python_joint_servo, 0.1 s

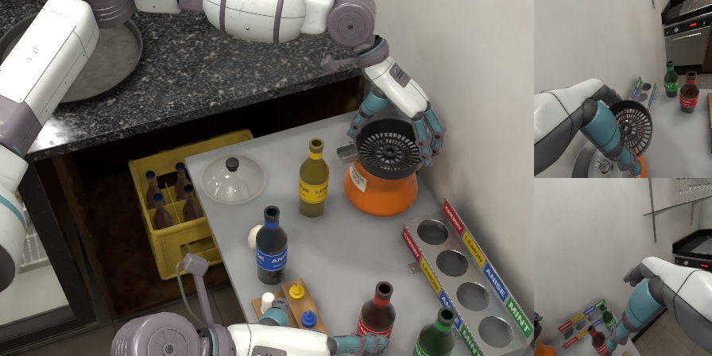R joints 104 33 -49 140 35 -110 120, 631 -10 416, 49 56 -66, 82 -56 13, 119, tips 21 -14 152, 30 130 154, 6 130 155. L joints -26 118 54 84 124 -51 -19, 817 424 282, -5 -12 -99, -86 51 -2, 119, tips 21 16 151, 30 -132 153, 6 -128 155. Torso joints 379. Camera 521 -435 1264, 5 63 -78, 100 -7 0
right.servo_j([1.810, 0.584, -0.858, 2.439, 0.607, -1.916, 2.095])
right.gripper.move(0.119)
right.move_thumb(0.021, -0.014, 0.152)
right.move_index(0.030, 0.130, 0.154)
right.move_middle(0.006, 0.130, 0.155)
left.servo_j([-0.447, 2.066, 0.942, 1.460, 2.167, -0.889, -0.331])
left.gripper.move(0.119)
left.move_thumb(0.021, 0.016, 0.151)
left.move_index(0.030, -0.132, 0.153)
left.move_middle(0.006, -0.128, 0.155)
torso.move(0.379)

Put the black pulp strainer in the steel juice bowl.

right.servo_j([1.810, 0.584, -0.858, 2.438, 0.607, -1.915, 2.095])
left.servo_j([-0.512, 2.083, 0.993, 1.291, 2.269, -0.985, -0.533])
left.gripper.move(0.111)
left.move_thumb(0.021, -0.004, 0.155)
left.move_index(0.029, -0.119, 0.157)
left.move_middle(0.006, -0.123, 0.155)
